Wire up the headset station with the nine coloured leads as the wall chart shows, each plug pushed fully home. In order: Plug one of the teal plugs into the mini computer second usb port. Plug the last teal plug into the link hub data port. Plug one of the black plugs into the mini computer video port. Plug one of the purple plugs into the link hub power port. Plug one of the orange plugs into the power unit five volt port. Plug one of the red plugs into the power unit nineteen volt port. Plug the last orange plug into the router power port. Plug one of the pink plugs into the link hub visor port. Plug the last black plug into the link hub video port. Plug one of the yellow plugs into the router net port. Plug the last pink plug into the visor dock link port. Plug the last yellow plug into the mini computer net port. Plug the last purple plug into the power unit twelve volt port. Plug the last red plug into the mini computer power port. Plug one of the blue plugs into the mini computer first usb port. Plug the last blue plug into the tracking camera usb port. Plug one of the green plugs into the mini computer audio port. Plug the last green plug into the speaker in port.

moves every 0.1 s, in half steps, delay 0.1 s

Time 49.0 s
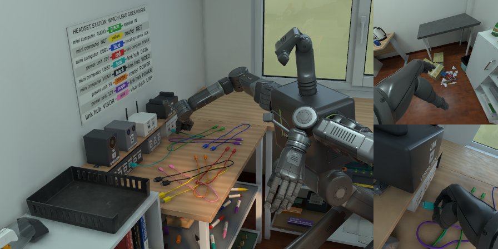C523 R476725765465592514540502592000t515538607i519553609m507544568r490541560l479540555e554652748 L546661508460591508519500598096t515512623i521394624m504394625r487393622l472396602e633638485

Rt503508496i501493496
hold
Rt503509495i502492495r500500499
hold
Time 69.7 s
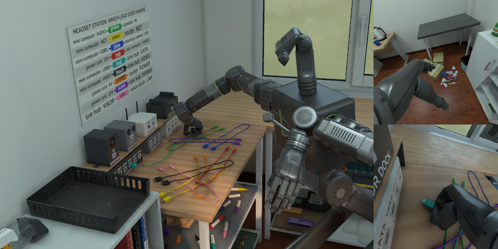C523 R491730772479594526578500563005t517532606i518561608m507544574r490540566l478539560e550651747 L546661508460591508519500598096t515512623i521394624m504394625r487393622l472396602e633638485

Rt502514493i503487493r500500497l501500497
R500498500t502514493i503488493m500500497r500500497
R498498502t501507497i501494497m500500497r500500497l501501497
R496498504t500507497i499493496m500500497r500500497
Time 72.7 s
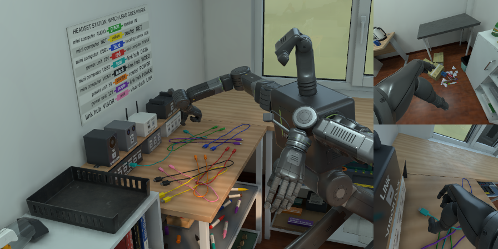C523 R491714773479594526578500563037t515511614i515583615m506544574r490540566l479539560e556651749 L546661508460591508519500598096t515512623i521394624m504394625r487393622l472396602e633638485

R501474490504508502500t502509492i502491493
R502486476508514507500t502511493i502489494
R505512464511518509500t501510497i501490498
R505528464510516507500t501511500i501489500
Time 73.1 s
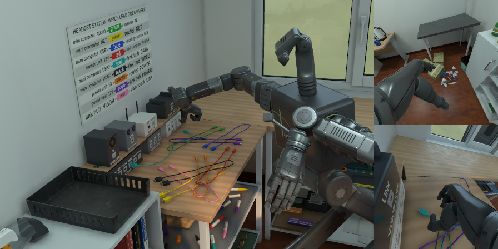C523 R491712770478593531582500558023t517520606i517573608m506544574r490540566l479539560e555651748 L546661508460591508519500598096t515512623i521394624m504394625r487393622l472396602e633638485

R504530476506510502500t501508500i500495500
R501518488i501495500
Rt500503500i500497500
R500498498t499500498i501492497m500500499r500501499l500500499
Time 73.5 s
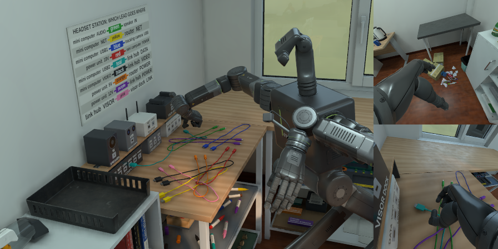C523 R492717767478591536585500552010t518529606i518566608m506544574r490540566l479539560e552651748 L546661508460591508519500598096t515512623i521394624m504394625r487393622l472396602e633638485

Rt500497500i500498500m499500500r500501500l500501500
Rt500501500i500499500m499500500l500501500
Rt501510496i501492496m500500499r500500499l500500499
Rt500501500i500501500m500500501r499500500l500499500
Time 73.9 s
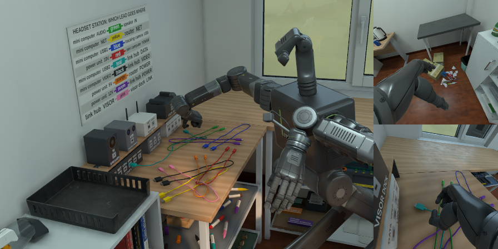C523 R492717766478591536585500552007t517530606i518561607m506543574r490541566l479540560e552651747 L546661508460591508519500598096t515512623i521394624m504394625r487393622l472396602e633638485

R498504504t500499501
R493514514502498502500i499506503m500500501r500500501l500500501
R488526521
R486536523
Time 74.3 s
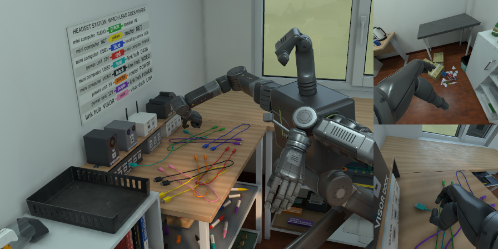C523 R491718768478591536585500553006t517531606i518562607m506543575r490540566l479539560e551651747 L546661508460591508519500598096t515512623i521394624m504394625r487393622l472396602e633638485

R489538519502498500500
R493532512
R496526506
R498522504
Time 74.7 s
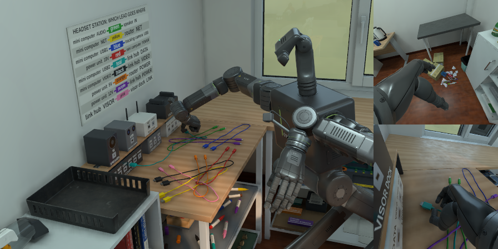C523 R489726772477590537584500554007t517531607i518563608m506543574r490540566l479539560e547651746 L546661508460591508519500598096t515512623i521394624m504394625r487393622l472396602e633638485

R498518504
R500512502
hold
R500500498
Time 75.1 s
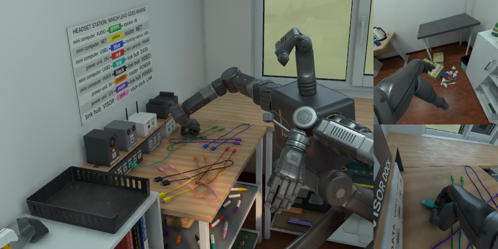C523 R488730773477590537584500554007t517531606i518563608m506543574r490540566l479539560e545651745 L546661508460591508519500598096t515512623i521394624m504394625r487393622l472396602e633638485

Rt500503500i500497500
Rt500505500i501495500
hold
R500500500i501495500
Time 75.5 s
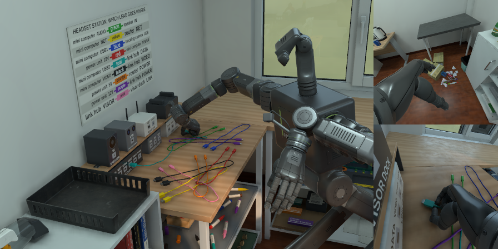C523 R488730772477590537584500554001t518535606i519559608m506543574r490540566l479539560e545651745 L546661508460591508519500598096t515512623i521394624m504394625r487393622l472396602e633638485

Ri500495500
Rt500503498i500495497r500500499l500500499
Rt502516490i503484489m500500497r500500497l500500497
Rt504527481i506476480l501500497
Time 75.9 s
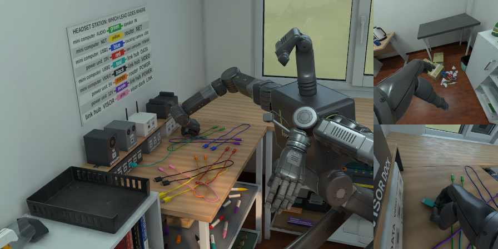C523 R488730773477590536584500554000t518537605i519554606m506543573r490540565l478539559e545651745 L546661508460591508519500598096t515512623i521394624m504394625r487393622l472396602e633638485

Rt504525482i506477482m500500497r500500497
Rt503521486i505481487m500500497r500500497l501501497
Rt502517489i503484490m500500497
Rt502514492i503486492m500500497r500500497
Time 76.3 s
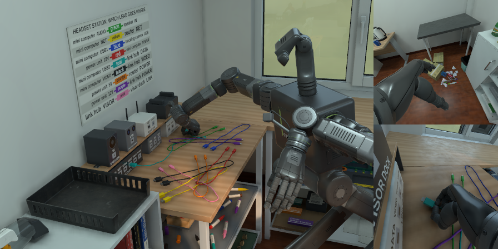C523 R488730773477590537584500554000t518539605i519553606m506543569r490540561l479540555e545651745 L546661508460591508519500598096t515512623i521394624m504394625r487393622l472396602e633638485

Rt501512493i502487493m500500497r500500497l500500498
Rm500500497l500500498
Rt501513492m500500497r500501497l500500498
hold
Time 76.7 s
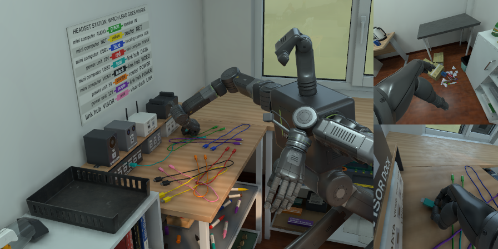C523 R488730773477590537584500554000t518539606i520553607m506543566r490540558l479540553e545651745 L546661508460591508519500598096t515512623i521394624m504394625r487393622l472396602e633638485

R500496498i502486492m500501498l500501498
R500490498m500501498r499501499
R500480500
R500470500
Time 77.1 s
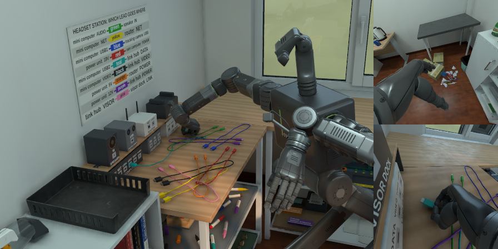C523 R488729773477590536584500554000t518538606i519553608m506544563r490542557l478541551e546651745 L546661508460591508519500598096t515512623i521394624m504394625r487393622l472396602e633638485

R500464498500496500500t502515491i503486491m500501499r500501499l500501500
R498462494498490502500
R497470488498484500500
R492478479498476500500
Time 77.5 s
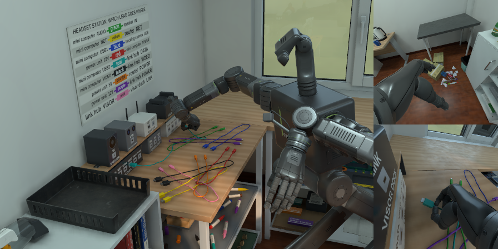C523 R488723772475590534582501557000t518538606i519553608m506545562r490542556l478542551e549651746 L546661508460591508519500598096t515512623i521394624m504394625r487393622l472396602e633638485

R486490475496470500500
R482500473496468500500
R482510477496468498500
R479514480496466498500
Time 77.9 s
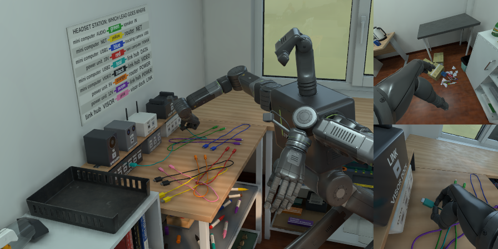C523 R484722766469591526567502574000t518538606i519553608m506545562r490542556l478542551e553650748 L546661508460591508519500598096t515512623i521394624m504394625r487393622l472396602e633638485

R477514484496468500500e508506503
R475514488496470500500
R472514494496478500500
R470510502498486500500
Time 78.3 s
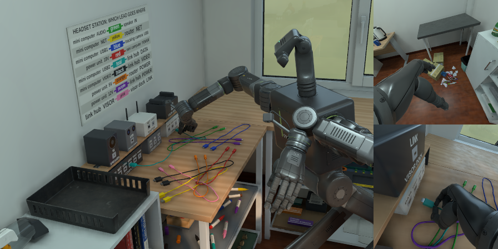C523 R479725764466592517551504586000t518538606i519553608m506545562r490542556l478542551e554651748 L546661508460591508519500598096t515512623i521394624m504394625r487393622l472396602e633638485

R474508504500492500500
R484502503
R492500501
hold
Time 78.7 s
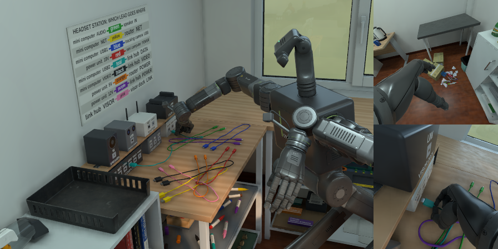C523 R475727765465592515548504588000t518538606i519553608m506545562r490542556l478542551e551651747 L546661508460591508519500598096t515512623i521394624m504394625r487393622l472396602e633638485

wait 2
R500494498
R500492498
R500492498
R500492498
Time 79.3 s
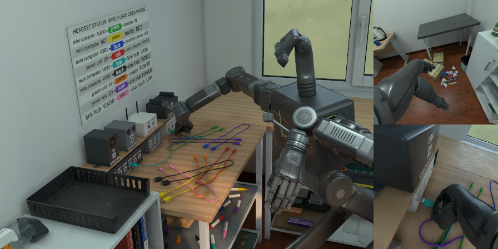C523 R475726765465592515548504588000t518538606i519553608m506545562r490542556l478542551e551651747 L546661508460591508519500598096t515512623i521394624m504394625r487393622l472396602e633638485

hold
R498496500
hold
R498498500
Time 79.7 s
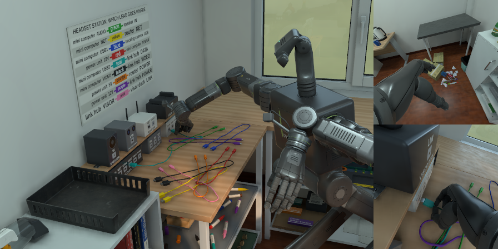C523 R475726765465592515548504588000t518538606i519553608m506545562r490542556l478542551e551651747 L546661508460591508519500598096t515512623i521394624m504394625r487393622l472396602e633638485

hold
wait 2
R496498500
R494498500
R492498499
